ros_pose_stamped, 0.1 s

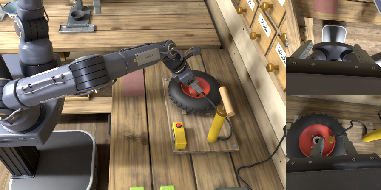R 737 -60 131, 64 -5 -77, 10 -98 15, 50. L 375 42 446, 0 0 -100, 0 -100 0, 110. Camera 473 -778 901, 4 66 -75, 100 -5 2
right_pose: {position: {x: 0.7368, y: -0.0600, z: 0.1311}, orientation: {x: 0.936, y: 0.075, z: 0.338, w: 0.055}}
right_gripper: {position: 0.0500}
left_pose: {position: {x: 0.3753, y: 0.0419, z: 0.4462}, orientation: {x: -1.000, y: 0.000, z: 0.001, w: 0.000}}
left_gripper: {position: 0.1100}

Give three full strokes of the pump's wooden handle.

right_pose: {position: {x: 0.7307, y: -0.0783, z: 0.1576}, orientation: {x: 0.910, y: 0.159, z: 0.354, w: 0.143}}
left_pose: {position: {x: 0.3754, y: 0.0418, z: 0.4462}, orientation: {x: -1.000, y: 0.000, z: 0.001, w: 0.000}}
